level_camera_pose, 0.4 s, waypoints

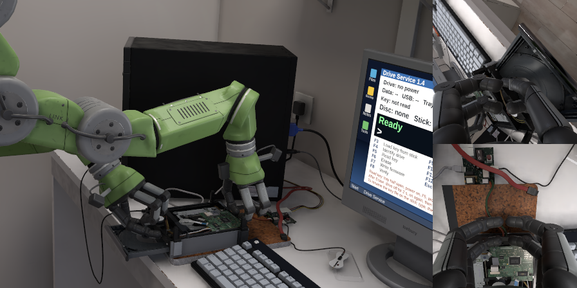R 102 514 1129, 17 98 9, 44 1 -90, 2, tips 18 -9 130, 18 9 130, -18 12 132, -18 -13 132. L -83 516 1027, 65 74 -16, -67 66 34, 0, tips 0 0 147, 18 -11 108, -18 -11 108, -18 11 108. Camera 1304, 2 30 95, 100 -7 0
R526628532517598509544501410002t500500500i500500500m500500500r500500500 L479629507565574484433566534000t500500500i500500500m500500500r500500500

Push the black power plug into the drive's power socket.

R526628532517598509544501410003m500472476r500528476 Lm500500501
